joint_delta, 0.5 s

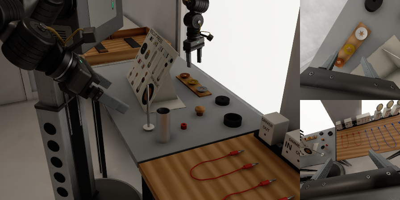R joints 50 111 -53 118 -36 31 -101, 395 -498 414, 53 51 -68, 67 -74 -4, 110. L joints 60 69 -79 116 -74 -19 -72, 389 429 130, 7 -3 -100, -43 -90 0, 70. Torso joints 879. Base. Camera 689 -1084 748, -30 83 -47, 95 32 -2

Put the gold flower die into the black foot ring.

R500499501500499500500500 L513485461470490511482500 B500500500
